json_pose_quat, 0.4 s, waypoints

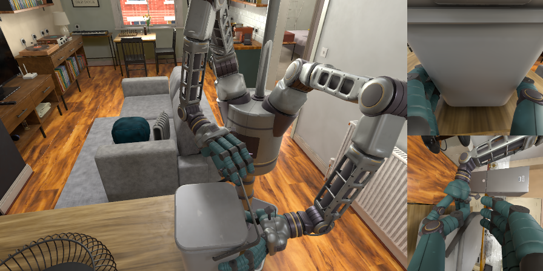R 570 100 253, 45 83 -34, 23 26 94, 29, tips 0 -30 232, 37 27 235, 0 27 235, -37 27 235. L 716 105 72, 52 -84 -19, -85 -52 0, 202, tips 0 126 228, 37 -114 233, 0 -112 234, -37 -109 235. Camera 1170 254 827, -75 -37 -55, -44 90 0
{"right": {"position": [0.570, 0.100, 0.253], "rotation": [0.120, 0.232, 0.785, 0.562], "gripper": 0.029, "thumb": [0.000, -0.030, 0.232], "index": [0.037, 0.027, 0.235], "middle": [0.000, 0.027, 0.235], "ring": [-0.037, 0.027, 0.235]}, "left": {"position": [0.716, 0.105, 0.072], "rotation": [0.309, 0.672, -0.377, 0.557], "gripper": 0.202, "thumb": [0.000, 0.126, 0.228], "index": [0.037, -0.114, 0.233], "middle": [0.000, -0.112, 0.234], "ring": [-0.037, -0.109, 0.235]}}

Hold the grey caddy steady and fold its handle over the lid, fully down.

{"right": {"position": [0.557, 0.115, 0.179], "rotation": [0.235, 0.031, 0.825, 0.513], "gripper": 0.030, "index": [0.037, 0.028, 0.235], "middle": [0.000, 0.028, 0.235], "ring": [-0.037, 0.028, 0.235]}, "left": {"rotation": [0.309, 0.671, -0.378, 0.558], "gripper": 0.193, "thumb": [0.000, 0.105, 0.237], "index": [0.037, -0.100, 0.237], "middle": [0.000, -0.095, 0.239], "ring": [-0.037, -0.098, 0.237]}}
